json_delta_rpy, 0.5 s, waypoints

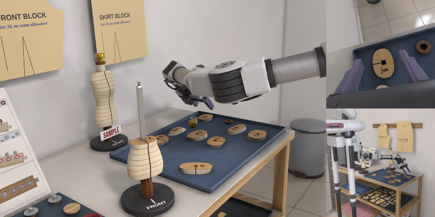R 880 -78 829, 8 -71 -70, -99 -11 0, 64. Base. Camera 25 831 1213, 74 -61 -30, -65 -76 -5

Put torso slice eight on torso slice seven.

{"arm": {"position": {"x": 3.5, "y": -12.7, "z": -39.8}, "rotation": {"roll": 0.1, "pitch": -0.3, "yaw": -0.5}}, "base": {"forward": -0.2, "left": 0.0, "turn_left": 0.0}}
